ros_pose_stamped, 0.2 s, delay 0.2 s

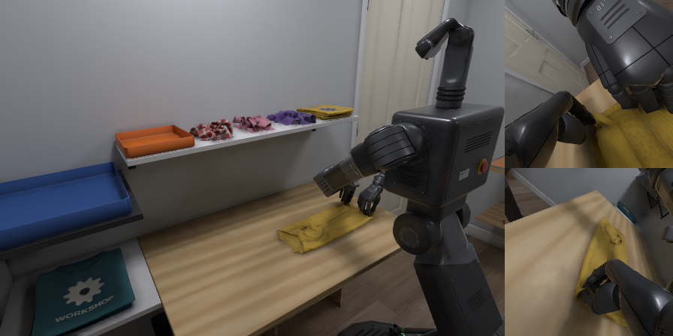R 316 -181 801, 0 0 -100, 3 100 0, 1, tips 16 42 122, 21 57 124, 4 59 124, -13 56 122, -28 58 109. L 457 -180 800, 9 1 -100, -8 100 0, 0, tips 14 -39 125, 20 -53 126, 4 -51 126, -13 -47 121, -28 -49 109. Base. Camera -410 877 1493, 81 -47 -35, -52 -85 -5
right_pose: {position: {x: 0.3163, y: -0.1811, z: 0.8006}, orientation: {x: 0.017, y: 1.000, z: 0.000, w: 0.001}}
right_gripper: {position: 0.0006}
right_thumb: {thumb_x: 0.0160, thumb_y: 0.0425, thumb_z: 0.1219}
right_index: {index_x: 0.0206, index_y: 0.0571, index_z: 0.1244}
right_middle: {middle_x: 0.0041, middle_y: 0.0591, middle_z: 0.1240}
right_ring: {ring_x: -0.0126, ring_y: 0.0560, ring_z: 0.1218}
right_little: {little_x: -0.0278, little_y: 0.0579, little_z: 0.1090}
left_pose: {position: {x: 0.4569, y: -0.1801, z: 0.8005}, orientation: {x: -0.042, y: 0.998, z: 0.004, w: 0.045}}
left_gripper: {position: 0.0000}
left_thumb: {thumb_x: 0.0142, thumb_y: -0.0393, thumb_z: 0.1247}
left_index: {index_x: 0.0199, index_y: -0.0527, index_z: 0.1262}
left_middle: {middle_x: 0.0040, middle_y: -0.0510, middle_z: 0.1259}
left_ring: {ring_x: -0.0128, ring_y: -0.0468, ring_z: 0.1214}
left_little: {little_x: -0.0278, little_y: -0.0487, little_z: 0.1088}
base: {forward: 0.0000, left: 0.0000, turn_left: 0.000}

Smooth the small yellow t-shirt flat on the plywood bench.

right_pose: {position: {x: 0.3162, y: -0.1667, z: 0.8370}, orientation: {x: 0.017, y: 1.000, z: 0.000, w: 0.002}}
right_gripper: {position: 0.0000}
right_thumb: {thumb_x: 0.0170, thumb_y: 0.0525, thumb_z: 0.1180}
right_index: {index_x: 0.0206, index_y: 0.0511, index_z: 0.1224}
right_middle: {middle_x: 0.0041, middle_y: 0.0563, middle_z: 0.1238}
right_ring: {ring_x: -0.0126, ring_y: 0.0549, ring_z: 0.1218}
right_little: {little_x: -0.0279, little_y: 0.0563, little_z: 0.1090}
left_pose: {position: {x: 0.4587, y: -0.1633, z: 0.8340}, orientation: {x: -0.042, y: 0.998, z: 0.003, w: 0.044}}
left_thumb: {thumb_x: 0.0169, thumb_y: -0.0595, thumb_z: 0.1169}
left_index: {index_x: 0.0195, index_y: -0.0396, index_z: 0.1211}
left_middle: {middle_x: 0.0046, middle_y: -0.0446, middle_z: 0.1229}
left_ring: {ring_x: -0.0127, ring_y: -0.0472, ring_z: 0.1217}
left_little: {little_x: -0.0277, little_y: -0.0492, little_z: 0.1087}
base: {forward: 0.0002, left: -0.0001, turn_left: 0.000}
